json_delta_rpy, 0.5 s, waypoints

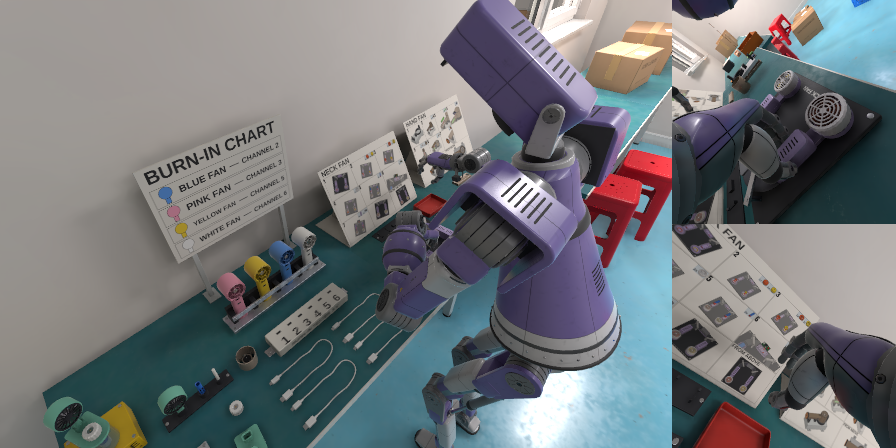R 470 -341 165, 40 -13 -91, 92 1 40, 45, tips 15 16 124, 24 77 126, 6 77 126, -10 40 66. L 316 -111 38, 17 -3 -98, 18 98 0, 26, tips 15 -23 124, 24 -66 125, 7 -63 126, -11 -43 56. Base. Camera -98 677 899, 56 -52 -65, -71 -71 -5

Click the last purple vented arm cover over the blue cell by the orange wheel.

{"right": {"position": {"x": -0.6, "y": 0.5, "z": -0.5}, "grip": 0.48, "thumb": {"thumb_x": 0.1, "thumb_y": -0.3, "thumb_z": 0.0}, "middle": {"middle_x": -0.5, "middle_y": 0.3, "middle_z": 0.0}, "ring": {"ring_x": 0.0, "ring_y": 0.1, "ring_z": -0.4}}, "left": {"position": {"x": -2.4, "y": 10.6, "z": 31.3}, "rotation": {"roll": -2.1, "pitch": -0.8, "yaw": 1.5}, "grip": 0.37, "thumb": {"thumb_x": 0.1, "thumb_y": 6.4, "thumb_z": 0.1}, "index": {"index_x": 0.3, "index_y": -7.1, "index_z": 0.4}, "middle": {"middle_x": 0.2, "middle_y": -7.8, "middle_z": -0.4}, "ring": {"ring_x": 0.0, "ring_y": 0.5, "ring_z": 2.0}}, "base": {"forward": 0.1, "left": -0.1, "turn_left": 0.0}}
